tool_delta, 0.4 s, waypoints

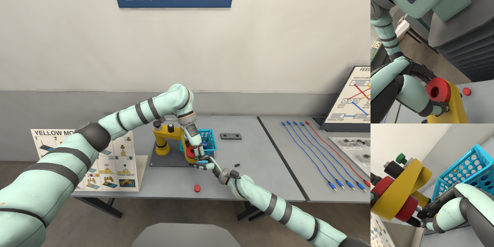R 40 488 265, -100 -5 2, 1 19 98, 7, tips 11 25 105, 20 43 106, 5 46 105. L 26 397 260, 0 100 1, -56 0 83, 45, tips 13 -11 104, 20 -68 106, 5 -70 105. Base. Head 2 40. Camera 633, 0 70 72, 100 0 0

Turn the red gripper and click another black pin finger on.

R501500497500499499493t505518494i498494497m500495497 L500499500500500501485t501474494i499512499m500514496 B500500500
